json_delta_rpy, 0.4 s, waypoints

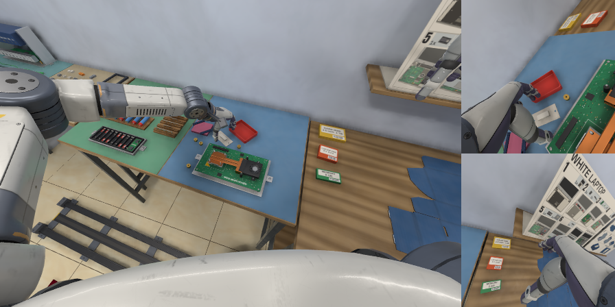R 410 -450 367, 0 0 -100, 62 -79 0, 96, tips 15 -12 123, 21 106 124, 4 106 125, -13 107 122, -28 104 102. L 594 -23 62, 1 0 -100, -67 74 -1, 76, tips 15 -1 124, 24 -91 126, 6 -92 125, -10 -40 66, -22 -39 60. Base. Head -5 54. Camera 123 -6 562, 59 -5 -81, -9 -100 0

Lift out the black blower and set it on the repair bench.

{"right": {"position": {"x": 0.0, "y": -0.2, "z": -0.3}}, "left": {"position": {"x": -145.2, "y": -75.7, "z": 15.4}, "rotation": {"roll": 0.2, "pitch": 0.5, "yaw": 20.5}, "grip": 0.77, "thumb": {"thumb_x": -0.1, "thumb_y": -1.3, "thumb_z": 0.2}, "index": {"index_x": 0.0, "index_y": -0.3, "index_z": -0.1}, "middle": {"middle_x": 0.0, "middle_y": 1.3, "middle_z": -0.1}, "ring": {"ring_x": 0.0, "ring_y": 0.0, "ring_z": 0.5}, "little": {"little_x": 1.0, "little_y": 0.0, "little_z": 0.0}}, "base": {"forward": 0.1, "left": 0.1, "turn_left": 0.0}}
